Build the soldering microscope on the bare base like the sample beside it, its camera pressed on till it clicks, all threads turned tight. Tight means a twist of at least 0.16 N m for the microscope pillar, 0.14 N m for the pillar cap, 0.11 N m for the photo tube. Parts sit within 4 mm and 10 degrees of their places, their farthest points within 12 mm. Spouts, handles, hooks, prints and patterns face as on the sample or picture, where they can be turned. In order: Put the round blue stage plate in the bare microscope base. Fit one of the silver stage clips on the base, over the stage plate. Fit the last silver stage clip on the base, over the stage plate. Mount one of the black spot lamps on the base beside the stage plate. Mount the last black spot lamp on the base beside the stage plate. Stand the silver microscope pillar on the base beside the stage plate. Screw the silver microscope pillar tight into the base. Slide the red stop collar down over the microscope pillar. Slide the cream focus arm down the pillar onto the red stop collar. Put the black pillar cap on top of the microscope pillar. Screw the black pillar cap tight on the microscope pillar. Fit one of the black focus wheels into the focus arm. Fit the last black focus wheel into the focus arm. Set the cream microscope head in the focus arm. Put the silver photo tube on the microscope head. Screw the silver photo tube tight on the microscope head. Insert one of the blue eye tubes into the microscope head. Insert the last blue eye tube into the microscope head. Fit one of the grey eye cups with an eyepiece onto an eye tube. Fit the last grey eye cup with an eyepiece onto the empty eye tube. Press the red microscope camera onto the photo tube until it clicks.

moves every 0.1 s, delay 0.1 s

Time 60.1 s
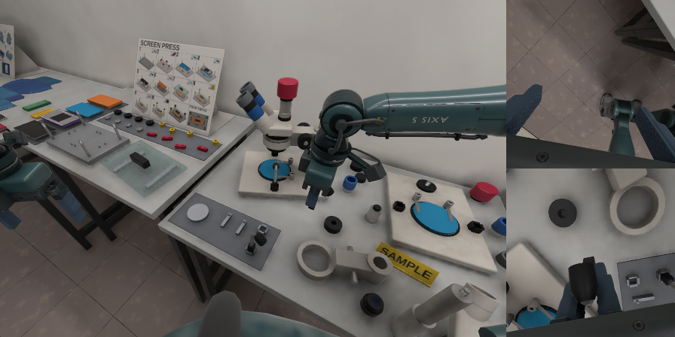C541 R536595330495600502457500410013e605527300 L400589314500600501599500510110e367537247

R555498509500498498500e529506471
R554499509e526507471
R554500509500498499500e523508472
R555501509e519508474
R555502510499499498500
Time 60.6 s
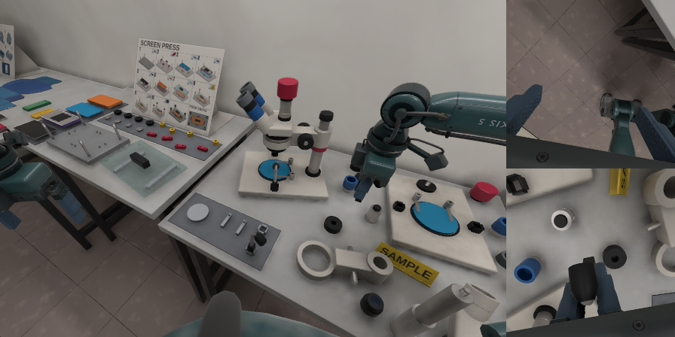C541 R564594335497600502459500409013e620531285 L400589314500600501599500510110e367537247

R554504510499498498500
R552508509
R549512508500499499500
R535514506500499499500
R520514504
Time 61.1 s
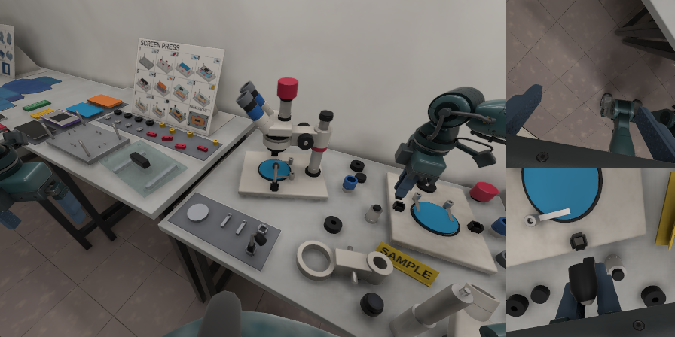C541 R592599340499600500462500408013e627536273 L400589314500600501599500510110e367537247

R508509502
hold
R500500500
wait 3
R499504500
R499509500
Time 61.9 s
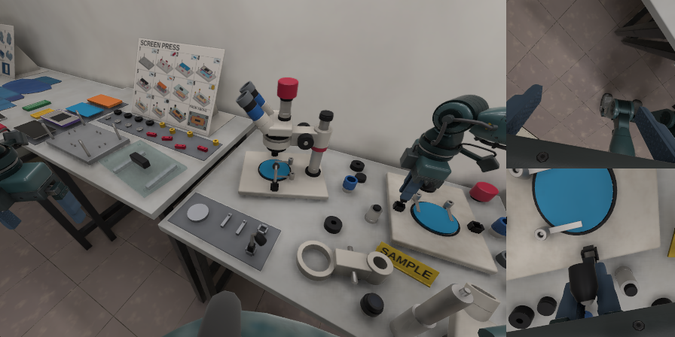C541 R594601341500600500462500408013e627536273 L400589314500600501599500510110e367537247

R500511500
R500509500
R500508500
R500508500
R500509500501499501500
